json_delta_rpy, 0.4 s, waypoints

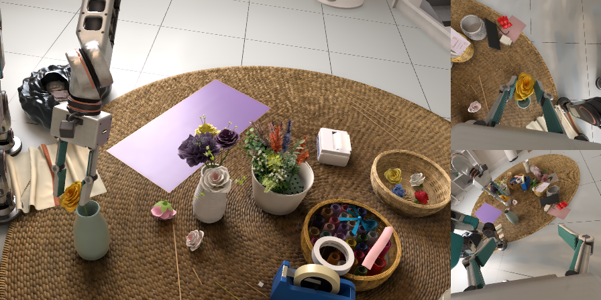R 500 -80 439, -4 80 -60, 96 -12 -23, 144. L 381 354 316, 31 -25 -92, -59 -81 2, 46. Camera 1054 377 1049, -67 31 -67, 31 94 11

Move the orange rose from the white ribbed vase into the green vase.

{"right": {"rotation": {"roll": 0.1, "pitch": 0.0, "yaw": 0.0}}, "left": {"position": {"x": 5.5, "y": -2.0, "z": -43.9}, "rotation": {"roll": 1.4, "pitch": 3.4, "yaw": 0.0}, "grip": 0.31}}
